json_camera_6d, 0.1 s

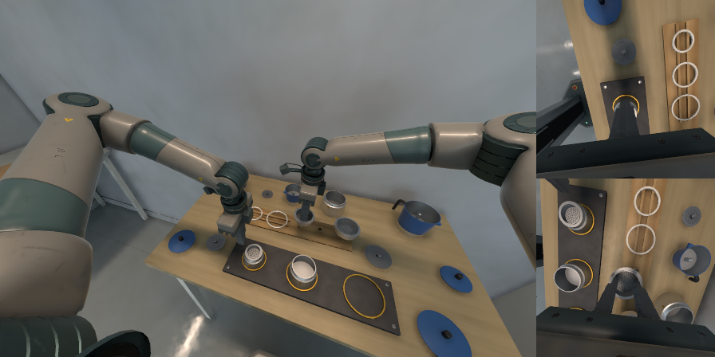R 131 131 648, 0 77 64, 31 -61 73, 34. L -88 203 593, 1 78 63, 32 -60 73, 0. Base. Camera 641, 0 -77 -63
{"right": {"position": [0.131, 0.131, 0.648], "rotation": [-0.949, -0.198, 0.245, 0.315, -0.606, 0.731], "gripper": 0.034}, "left": {"position": [-0.088, 0.203, 0.593], "rotation": [-0.949, -0.195, 0.248, 0.315, -0.600, 0.735], "gripper": 0.000}, "base": [0.000, 0.000, 0.000]}

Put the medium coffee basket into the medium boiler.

{"right": {"position": [0.125, 0.154, 0.579], "rotation": [-0.949, -0.197, 0.246, 0.315, -0.604, 0.732], "gripper": 0.037}, "left": {"position": [-0.146, 0.177, 0.624], "rotation": [-0.949, -0.198, 0.244, 0.314, -0.600, 0.736], "gripper": 0.000}, "base": [0.000, 0.000, 0.000]}
